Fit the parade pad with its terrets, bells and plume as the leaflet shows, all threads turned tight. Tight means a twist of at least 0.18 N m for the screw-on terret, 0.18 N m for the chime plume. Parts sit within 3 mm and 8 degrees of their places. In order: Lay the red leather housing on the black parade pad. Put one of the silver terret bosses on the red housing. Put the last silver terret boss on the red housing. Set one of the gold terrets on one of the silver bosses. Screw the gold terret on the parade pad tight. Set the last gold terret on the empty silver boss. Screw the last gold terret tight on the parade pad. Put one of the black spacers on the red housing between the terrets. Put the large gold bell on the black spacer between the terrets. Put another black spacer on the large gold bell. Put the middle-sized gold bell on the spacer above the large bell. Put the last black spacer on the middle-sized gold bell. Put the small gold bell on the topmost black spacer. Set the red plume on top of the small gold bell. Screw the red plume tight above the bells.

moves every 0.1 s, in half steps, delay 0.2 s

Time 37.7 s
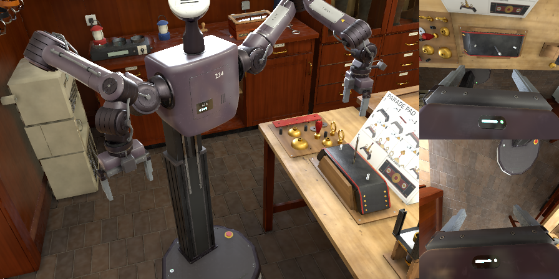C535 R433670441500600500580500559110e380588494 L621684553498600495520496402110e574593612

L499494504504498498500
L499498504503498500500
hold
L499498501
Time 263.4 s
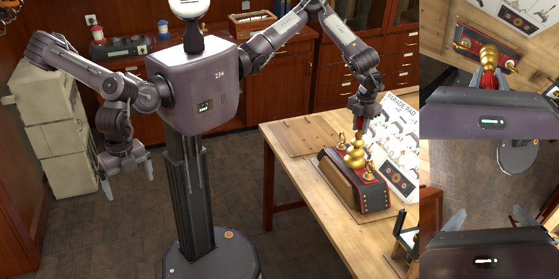C535 R433670441500600500580500559110e380588494 L626704543500600500547500412028e586599598

L497498500499600499500
L497498500499602499500
L497498500499602499500e495486485
L497498500499600499500e500498497
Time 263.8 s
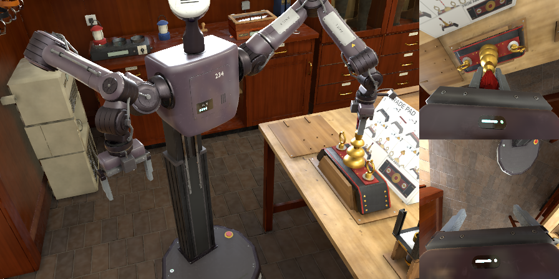C535 R433670441500600500580500559110e380588495 L626704543499600500473500404028e584593593

L497498500499600499500e500498497
L497498500500600500500e501502499
L496498502500600500500e501502499
L497498500500600500500e501500499
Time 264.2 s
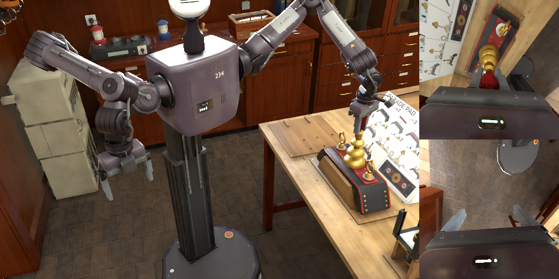C535 R433670441500600500580500559110e380588495 L626704543500600500413500451028e583591591

L497498500500600500500e501500499
L497498500500600500500e500498494
L497498500500602500500e501500499
L497498500500598500500
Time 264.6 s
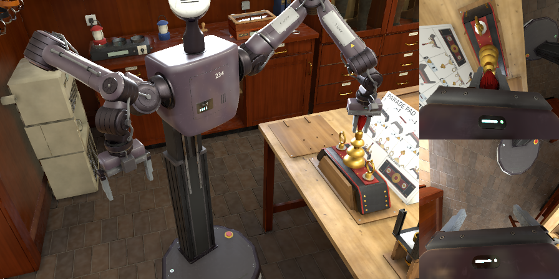C535 R433670441500600500580500559110e380588495 L626704543500600500403500525028e583591591

L497498500500582500500
L497498500500560500513
L497498500500532500500
hold
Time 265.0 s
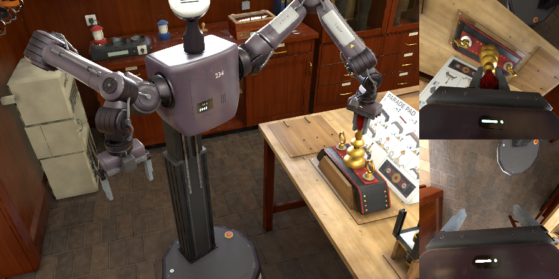C535 R433670441500600500580500559110e380588495 L626704543500600500443500582028e582589589

hold
hold
hold
hold
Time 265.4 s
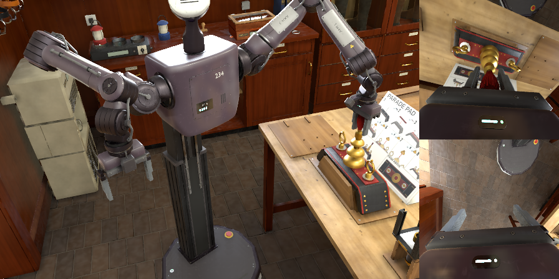C535 R433670441500600500580500559110e380588494 L626704543499600500455500589041e581588588

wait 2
L499496501499474499500
L499494501499444499500
L497494503500420500500
L497494503500406500500
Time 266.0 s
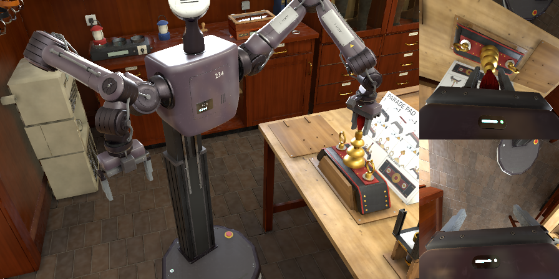C535 R433670441500600500580500559110e380588495 L626704543500600499443500582041e582589589

L500494503500402500500
L500494500500400500500
L499494501500400500500
L497492503500400500500
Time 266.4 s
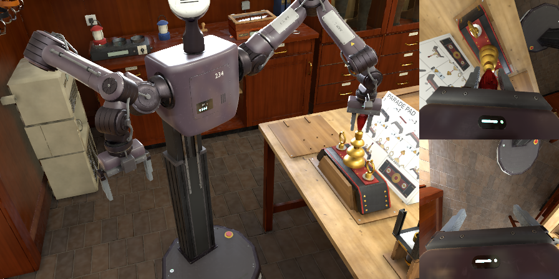C535 R433670441500600500580500559110e380588495 L626703543500600500403500525041e584593594

L497492500500400500500
L497494500500400500500
L497494503500400500500
L497494503500398500500
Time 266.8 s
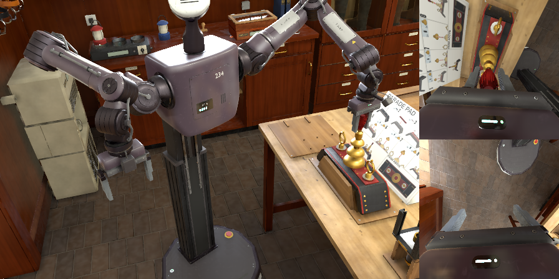C535 R433670441500600500580500559110e380588495 L626701543500600500413500450041e586598599

L499494501500398500500
L499494501500400500500
L499494501500400500500
L497494503500400500500e503506500
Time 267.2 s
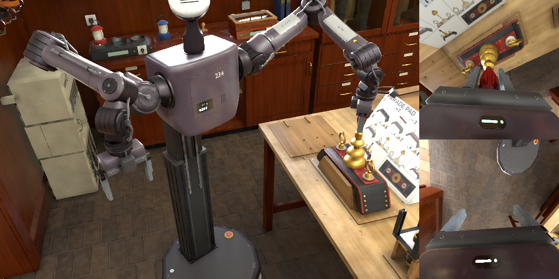C535 R433670441500600500580500559110e380588495 L626700543500600500473500404041e588604602

L497494503501400501500
L497492500500400500500e501498496
L497494500500400500500e498494496
L497492503500400500500e497490495
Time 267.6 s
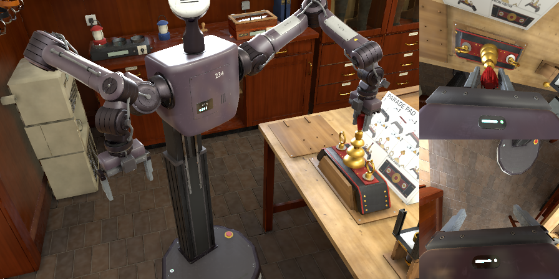C535 R433670441500600500580500559110e380588494 L626699543500600500547500412041e588606604

L497492503500400500500e498494496
L499492501500400500500e501498499
L499494501500400500500e500494494
L499494501500402500500
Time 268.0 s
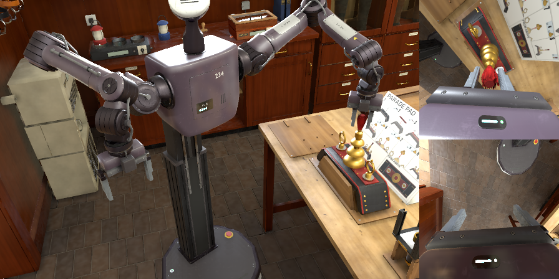C535 R433670441500600500580500559110e380588495 L626698543500600500595500470041e588605604

L497494500500418500500e497490495
L499496501500440500460
L497496503500468500500
hold
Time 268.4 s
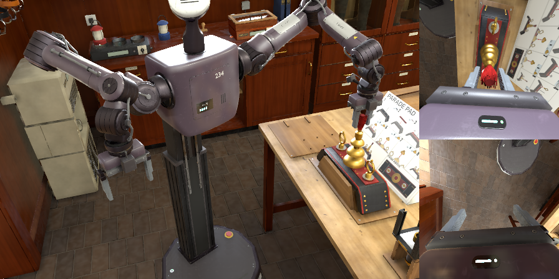C535 R433670441500600500580500559110e380588494 L626697543500600500594500535041e587604603

hold
hold
hold
hold
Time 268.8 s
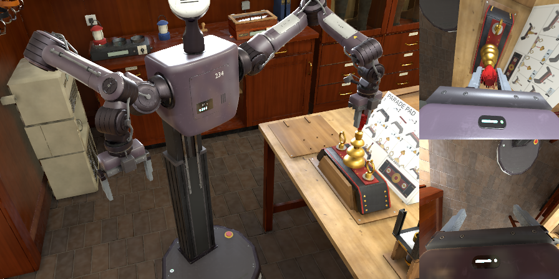C535 R433670441500600500580500559110e380588495 L626697544500600500590500543029e587604604

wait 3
L497500500500530500500
L497500500500562500500
L497500500500584500500e492474485
L497500500500598500500
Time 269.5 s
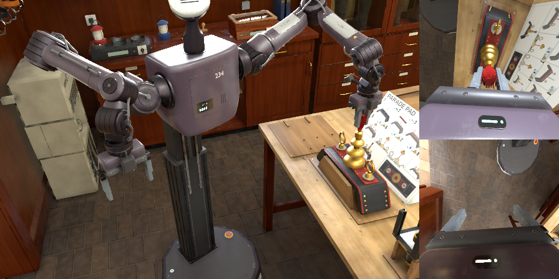C535 R433670441500600500580500559110e380588494 L626697544500600500594500535028e587604603

L497500500500604500500
L497500500500608500500
L497498500500608500500
L497498500500606500500
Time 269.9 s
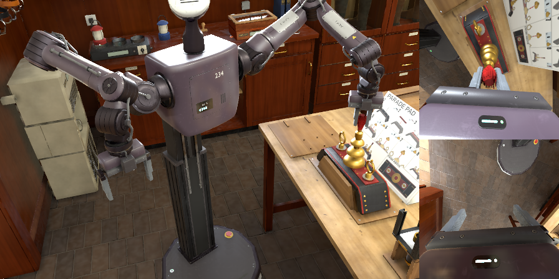C535 R433670441500600500580500559110e380588494 L626697543500600500594500465028e585598600

L497498500500606500500
L497498500499608499500e484468473
L497498500499606499500
L497498500499606499500e495490490
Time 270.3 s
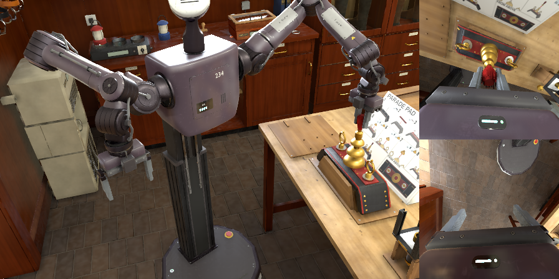C535 R433670441500600500580500559110e380588494 L626697543499600500538500408028e583593596

L496498502499606499500e504508504
L496498502499608499500e501504501
L496498502500608500500e501502499
L496498502500606500500e504504498
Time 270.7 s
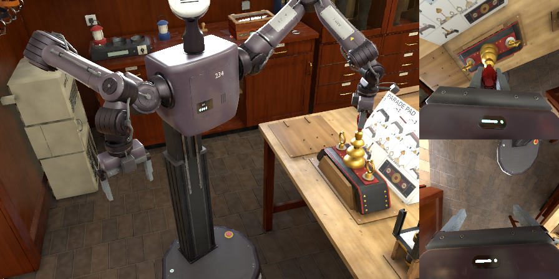C535 R433670441500600500580500559110e380588494 L626697543500600500459500409028e581589594

L497498500500606500500e501498496
L497498500500604500500e503500497
L497498500500594500500
L497498500500578500500e501504501
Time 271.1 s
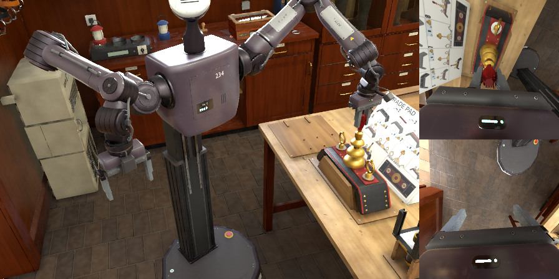C535 R433670441500600500580500559110e380588495 L626697543500600500405500468028e581589594

L496498502500562500500
L496498502500552500500e500500497
L496498502500548500500e504506504
L497498500500546500500
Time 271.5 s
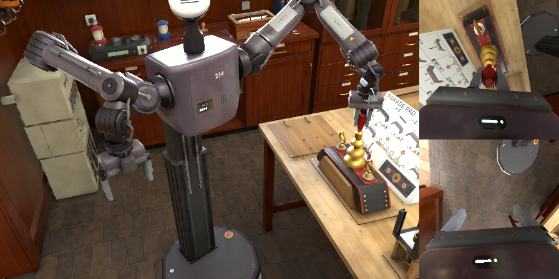C535 R433670441500600500580500559110e380588495 L626697543500600500404500528028e581589594

L497498500500546500500
L497498500500546500500
L497498500500546500500
L497498500500548500500
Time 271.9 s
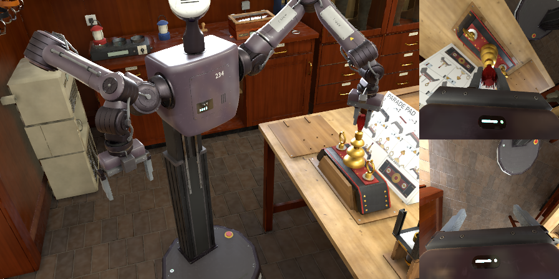C535 R433670441500600500580500559110e380588495 L626697543500600500420500560028e581589593

L497498503500550500500
L500498503500546500500
L499498501500528500500
Le503502503
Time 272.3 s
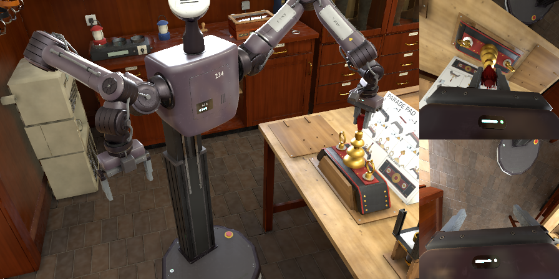C535 R433670441500600500580500559110e380588495 L626697543500600500445500583028e579587591

hold
hold
L499498501499502499518
hold
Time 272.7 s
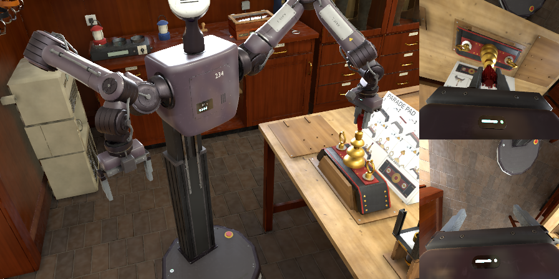C535 R433670441500600500580500559110e380588495 L626697543500600500455500589028e579586590

hold
hold
hold
hold
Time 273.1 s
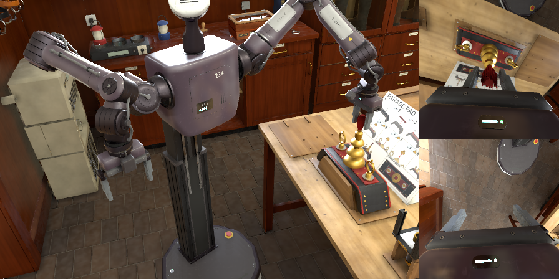C535 R433670441500600500580500559110e380588495 L626697543500600500455500589046e579586591

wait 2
L499490501
L499480501
L497466503e492494509
L497452503e491496516
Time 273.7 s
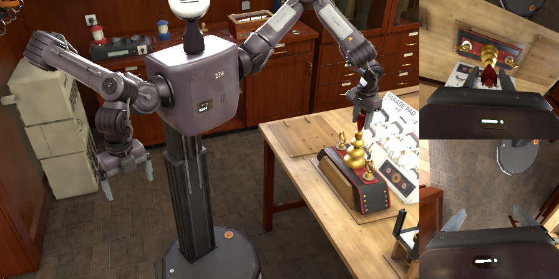C535 R433670441500600500580500559110e380588495 L626696543500600500456500590046e579586591

L499442501e485488511
L497440503e482484502
L498448511500496500500e485490511
L497458524500492500500e490500523
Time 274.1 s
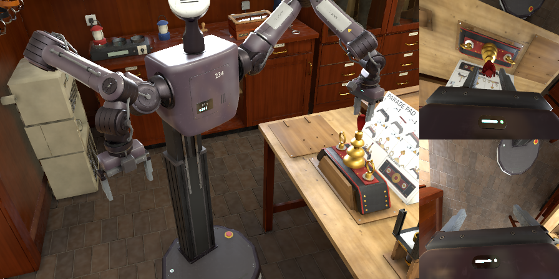C535 R433670441500600500580500559110e380588495 L626687543500600500455500590046e576584594

L495468544501484501500e486502533
L495476563501476501500
L495482574500472500500
L496486577500472500500
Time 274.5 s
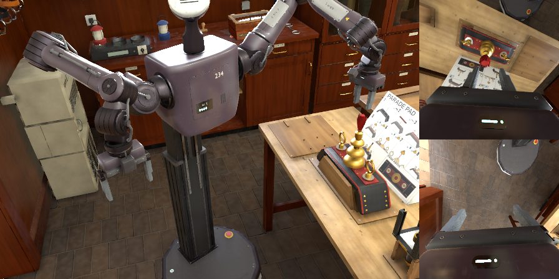C535 R433670441500600500580500559110e380588494 L625677549500600500449500586046e572583600

L494488570500474500500
L495490560500478500500
L495492547500482500500
L495492536501486501500
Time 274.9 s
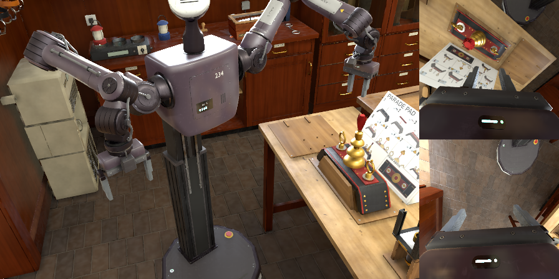C535 R433670441500600500580500559110e380588494 L624674564500600500433500574046e566583610

L497494524501492501500
L498496514500494500500
L498498509
hold
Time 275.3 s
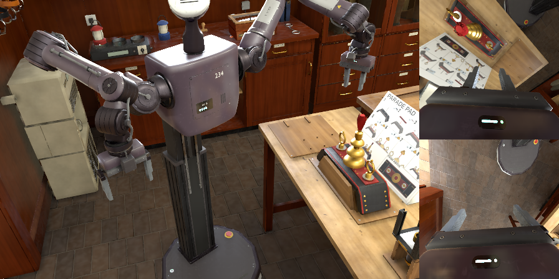C535 R433670441500600500580500559110e380588494 L624673573499600500425500566046e562583613

hold
hold
hold
hold
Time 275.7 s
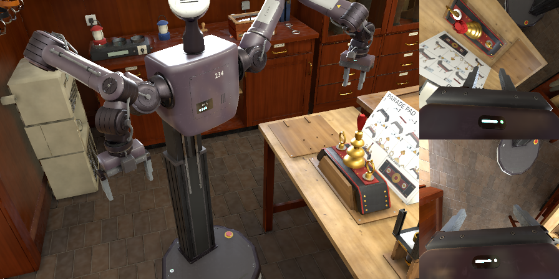C535 R433670441500600500580500559110e380588494 L624673574500600500424500565046e562583614

hold
hold
hold
hold
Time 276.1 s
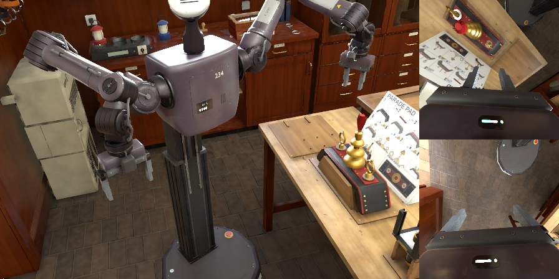C535 R433670441500600500580500559110e380588494 L624673573500600500424500565046e562583614

hold
hold
hold
hold
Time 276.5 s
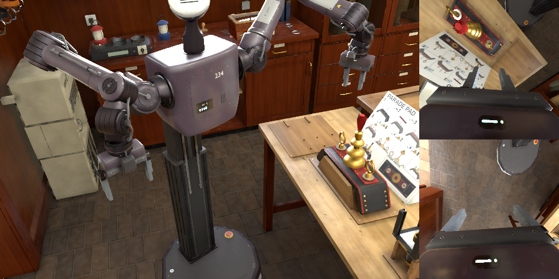C535 R433670441500600500580500559110e380588494 L624673573500600500424500565046e562583614

done
